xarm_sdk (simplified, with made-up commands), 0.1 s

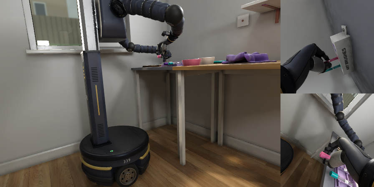R 389 -93 869, -5 32 -95, -18 93 32, 15, tips 15 30 125, 24 58 126, 6 60 125, -10 43 56, -22 42 51. L 755 367 861, 25 91 -34, -97 25 -4, 0, tips 15 -37 124, 17 -53 125, 7 -44 68, -10 -41 60, -22 -40 55. Base. Camera -304 -1181 807, 41 89 -17, 90 -43 -6
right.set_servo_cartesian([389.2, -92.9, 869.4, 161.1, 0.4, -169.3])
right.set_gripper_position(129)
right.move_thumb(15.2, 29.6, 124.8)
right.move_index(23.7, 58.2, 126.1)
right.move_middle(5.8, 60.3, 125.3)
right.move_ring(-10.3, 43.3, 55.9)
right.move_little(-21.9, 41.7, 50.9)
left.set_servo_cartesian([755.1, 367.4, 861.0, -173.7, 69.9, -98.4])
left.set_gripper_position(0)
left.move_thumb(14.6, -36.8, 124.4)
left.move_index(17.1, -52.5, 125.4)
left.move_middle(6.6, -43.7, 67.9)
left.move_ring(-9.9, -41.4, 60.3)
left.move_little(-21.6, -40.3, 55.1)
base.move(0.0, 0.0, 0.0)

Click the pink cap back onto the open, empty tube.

right.set_gripper_position(0)
right.move_thumb(18.0, 42.9, 121.5)
right.move_index(21.9, 48.5, 122.9)
right.move_middle(5.4, 56.5, 123.6)
right.move_ring(-10.8, 43.7, 55.3)
right.move_little(-21.4, 41.3, 51.2)
left.set_servo_cartesian([755.1, 367.5, 861.1, -173.7, 69.9, -98.4])
left.set_gripper_position(55)
left.move_thumb(15.0, -30.9, 124.5)
left.move_index(15.6, -61.8, 125.5)
left.move_middle(6.6, -43.7, 72.5)
left.move_ring(-9.9, -41.4, 62.3)
left.move_little(-21.5, -40.3, 56.6)
